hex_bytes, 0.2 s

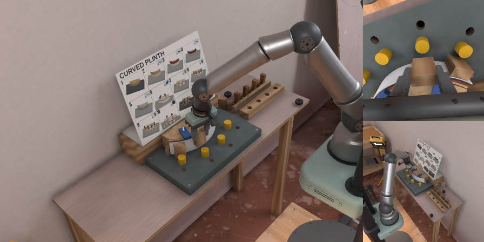R -1 988 1142, -8 99 11, -84 0 -55, 43. Base. Camera 1958, -5 63 78, 100 7 0

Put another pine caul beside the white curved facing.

80A7FA89080D7E8803B2B800800800
